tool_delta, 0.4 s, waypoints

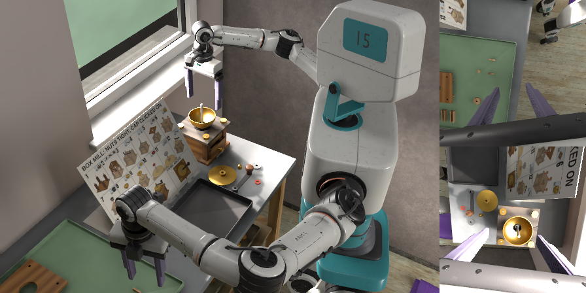R -54 973 1396, 0 100 -1, -80 1 60, 116. L -174 987 673, 0 100 0, 96 0 -27, 64. Base. Camera 1215, 0 65 76, 100 0 0

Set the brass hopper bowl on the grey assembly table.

R490518506499499493500 L500500500 B500500500
